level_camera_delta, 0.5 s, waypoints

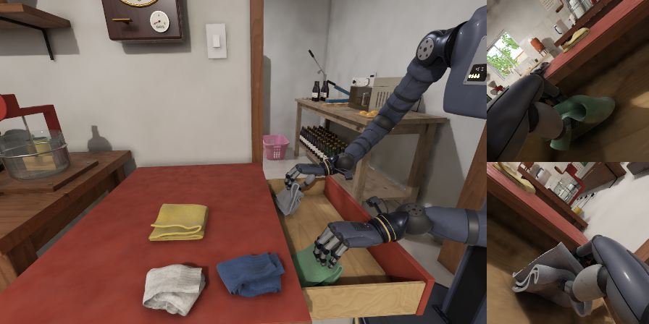R 179 402 775, -60 80 -2, -80 -60 -4, 9, tips 15 36 124, 22 60 126, 4 60 125, -13 54 121, -27 55 109. L 188 419 440, -53 85 -2, 84 53 3, 8, tips 14 -35 125, 21 -57 126, 4 -59 126, -12 -56 121, -28 -52 109. Base. Camera 1161, -1 35 94, 100 3 0

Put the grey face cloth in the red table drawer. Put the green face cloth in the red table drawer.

R523502503500500491491t502519493i498487495m500493497r501499499l500500500 L522524501502500483492t503477492i500515495m500508497r500502499l500500500 B500500500
